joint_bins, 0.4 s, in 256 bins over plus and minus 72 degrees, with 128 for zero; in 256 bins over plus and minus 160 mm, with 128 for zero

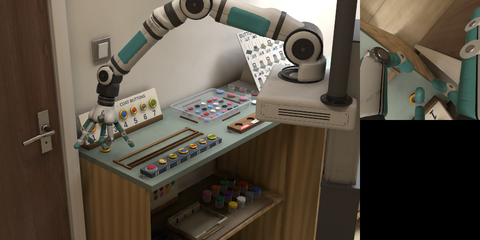R joints -5 64 73 23 38 24, 729 117 77, 11 24 -96, 81 -59 -6, 44, tips 0 -30 132, 109 -35 133, 18 24 132, -18 24 132, -111 -36 131. Torso joints 850. Base. Camera -89 1738 955, 28 -87 -40, -95 -30 -1

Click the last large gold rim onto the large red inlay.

132 151 86 133 147 81 72 128 128 128 128 128 128 130 130 129 128 128 128 128 128 128 128 126 127 128
